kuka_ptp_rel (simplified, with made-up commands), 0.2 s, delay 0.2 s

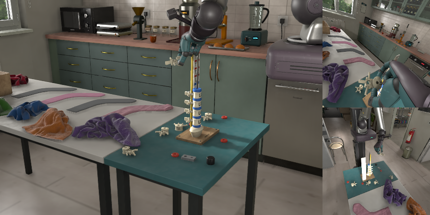R joints -17 30 11 132 84 -53 0, 459 31 318, 39 -2 -92, 43 -88 20, 17, tips 17 24 107, 17 68 108, 7 45 63, -10 42 56, -22 42 51. Torso joints 792. Base. Camera -64 1127 561, 45 -83 -32, -88 -47 -1

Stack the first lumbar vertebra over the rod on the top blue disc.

PTP_REL {A1 4.73, A2 -3.02, A3 -1.26, A4 -3.11, A5 11.33, A6 -1.71, A7 -5.79}
GRIP(2.2)
